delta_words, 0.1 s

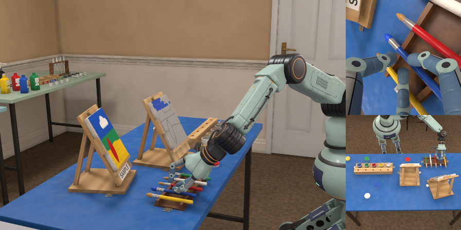R 2 557 1234, -65 71 27, 66 71 -26, 17, tips 0 -19 146, 13 8 145, -13 8 145. Base. Camera 608, 0 25 97, 100 1 0

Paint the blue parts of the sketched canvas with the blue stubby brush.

R left 6 down 14 away 1 tipaway 0 open 7i504503502m496503502 B500500500
